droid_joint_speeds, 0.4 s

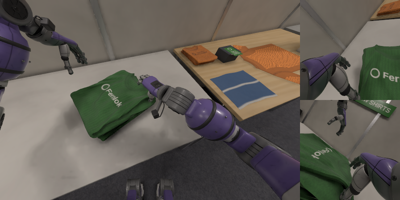R joints 57 31 -51 124 11 -55 35, 494 25 896, 39 28 -88, 72 51 48, 85, tips 15 -3 125, 21 97 125, 4 97 125, -12 97 121. L joints 81 49 -24 96 57 -101 17, 550 319 1004, -19 0 -98, -98 8 19, 85, tips 15 3 124, 21 -97 125, 4 -97 126, -12 -97 122. Torso joints 403. Base. Head 0 54. Camera 169 0 1273, 59 0 -81, 0 -100 0

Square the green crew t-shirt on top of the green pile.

[0.00, 0.00, 0.00, 0.00, 0.00, 0.00, 0.00, 0.11, 0.000, -0.002, -0.003, 0.000, 0.000, 0.000, 0.000, 0.000, 0.000, 0.000, 0.000, 0.000, 0.32, -0.48, -0.31, -0.43, -0.43, -0.21, 0.57, 0.12, 0.000, 0.000, 0.000, 0.000, 0.000, 0.000, 0.000, 0.000, 0.000, 0.000, 0.000, 0.000, 0.000, 0.000, 0.000, 0.000, 0.00, 0.00]
